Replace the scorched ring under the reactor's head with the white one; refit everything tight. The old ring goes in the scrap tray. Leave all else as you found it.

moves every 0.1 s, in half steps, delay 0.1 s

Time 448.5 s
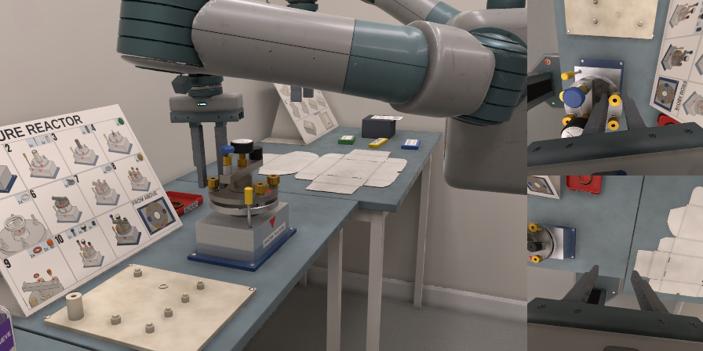C516 R523541558500600500542500591070e578471623 L475573492504600500401504512029e472499407

L503498500494354501500
L503498500494354501500e503482507
L501498498496354499500
L501498498496354499500e505478503
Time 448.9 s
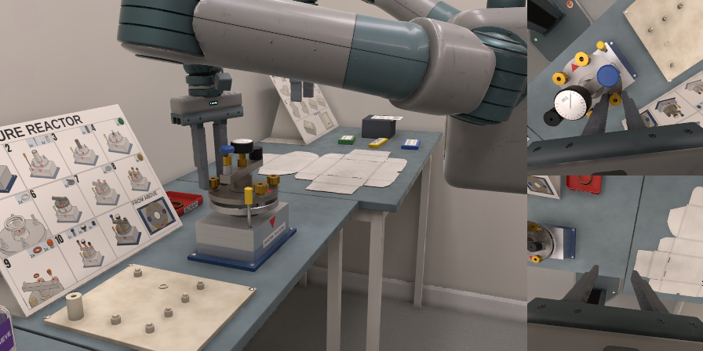C516 R523541558500600500542500591070e577471623 L475573492504600500426503433029e473496408

L501498498496352499500
L503498500494352501500
L503498500494374501471
L503498500497420500500
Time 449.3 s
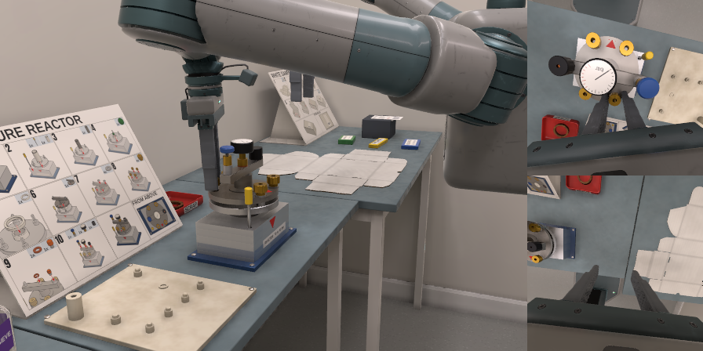C516 R523541558500600500542500591070e578471623 L475573492504600500504500400029e474492408

hold
hold
L501498498500520500500e499498504
L501498498502568501500
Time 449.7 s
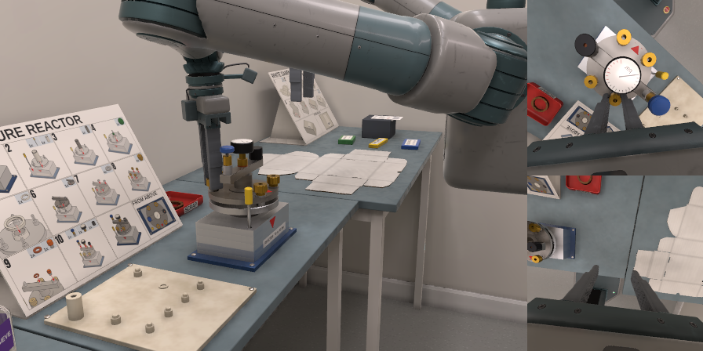C516 R523541558500600500542500591070e578471623 L475573492503600501538499407024e474491408

L501498498504610501500
L501498498504636501500
L501498498506644499500e495520497
L503498500507646500500
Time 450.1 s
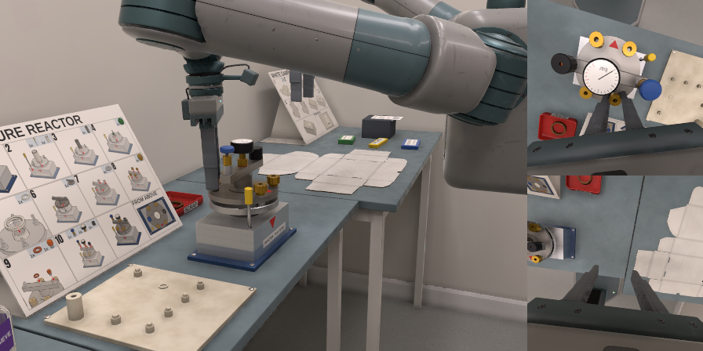C516 R523541558500600500542500591070e578471623 L475573492503600500487500401024e474493408

L503498500507648500500
L503498500508648499500
L503498500507646497500e496524499
L503498500507644497500
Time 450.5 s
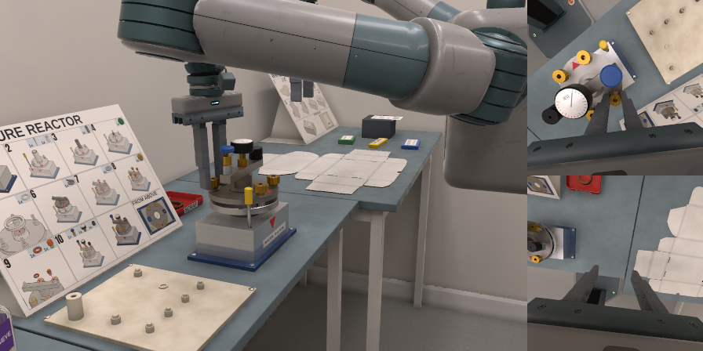C516 R523541558500600500542500591070e578471623 L475573492502600500416502446024e473496408

L503498500505642496500
L503498500504642498500e496522499
L503498500504640498500
L503498500504640498500e497512500
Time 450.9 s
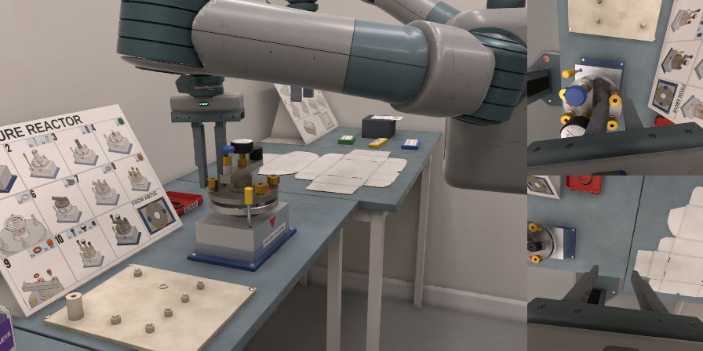C516 R523541558500600500542500591070e578471623 L475573492503600500404502527024e472500407

L503498500506640499500
L503498500506640499500
L503498500504640501500
L503498500504640501500e497518505
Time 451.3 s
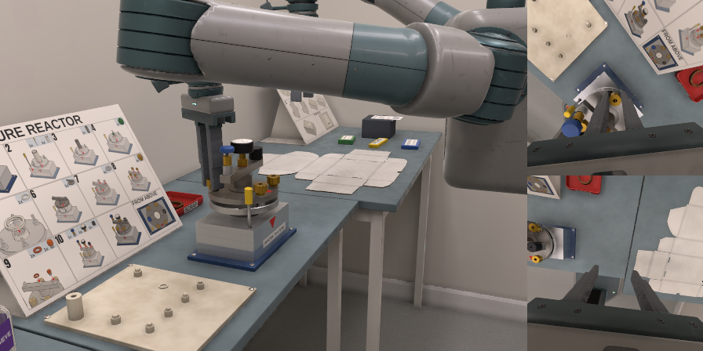C516 R523541558500600500542500591070e578471623 L475573492503600500446502584024e472502407

L503498500504642501500
L503498500507642500500e499512502
L503498500507640500500
L503498500507640500500
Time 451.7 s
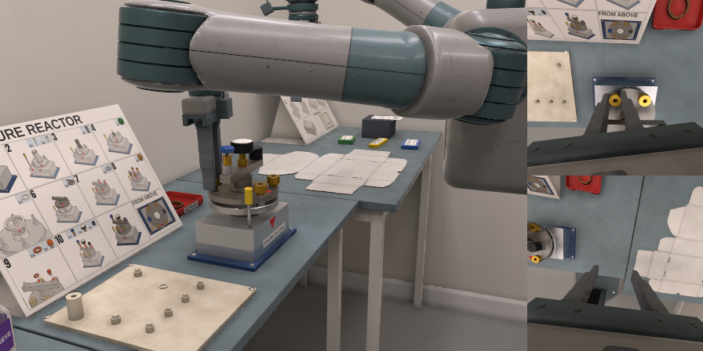C516 R523541558500600500542500591070e578471623 L475573492503600499536499593024e471505407

L503498500506638499500e498516496
L503498500506608499500
L504498498504564498500
hold
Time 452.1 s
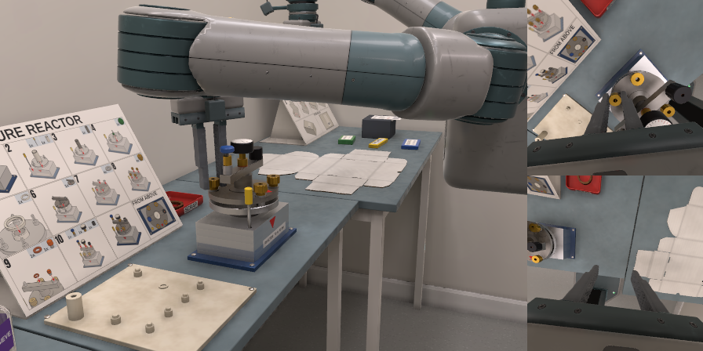C516 R523541558500600500542500591070e578471623 L475574492502600500591498541024e471506407

hold
L503498500
hold
L503498500501502498510
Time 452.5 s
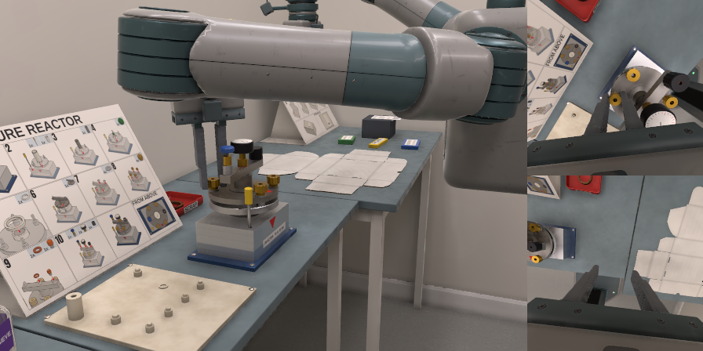C516 R523541558500600500542500591070e577471623 L475573492503600500595497531024e471507407

L503498500501502498505
L503490500
L503464500
L497428498
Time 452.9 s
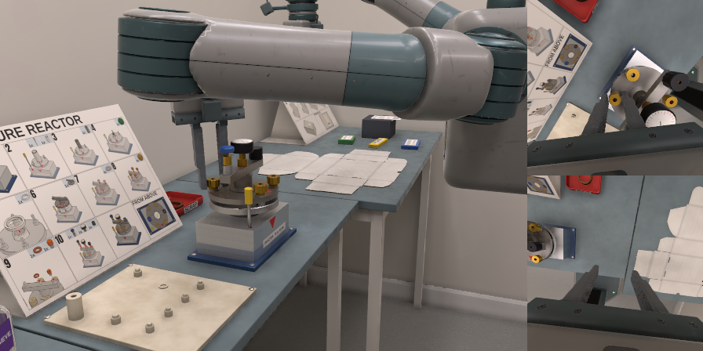C516 R523541558500600500542500591070e578471623 L475573492503600501595497531029e471507407

L485390490500494500500
L471368475499486502500e515434486
L452370451499476502500e521438468
L443386422499468502500e527448445
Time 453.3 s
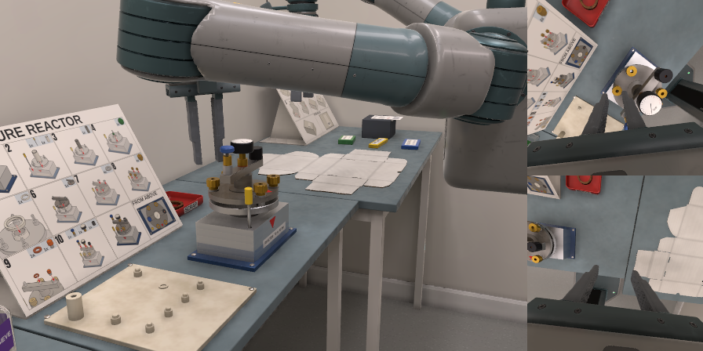C516 R523541558500600500542500591070e577471623 L473558490503600501594497534029e473500405

L452418389499464502500e535472414
L470444363498462503540e544490391
L484466354498462503540e549504383
L493474359498462503540
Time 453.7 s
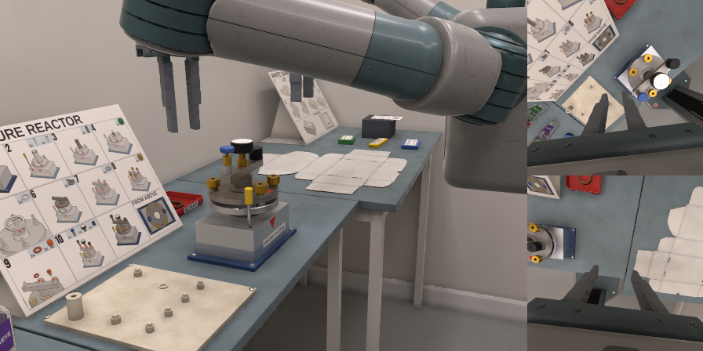C516 R523541558500600500542500591070e577471623 L464542474502600501586498552038e479493392

L496482386498462503511
L498486420499466502500
L499492457499476502500
hold
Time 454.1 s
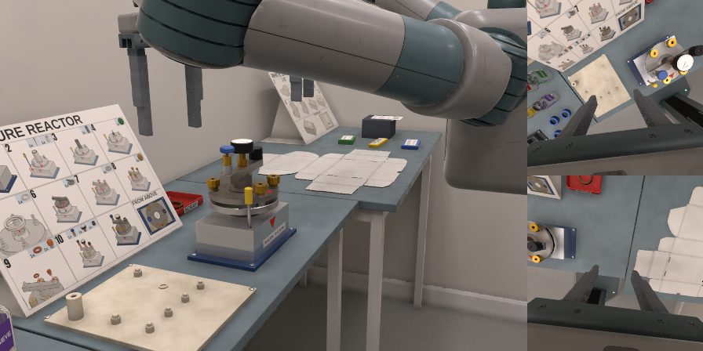C516 R523541558500600500542500591070e578471623 L463539453500600501572499569079e487495375

hold
L504498501
hold
hold
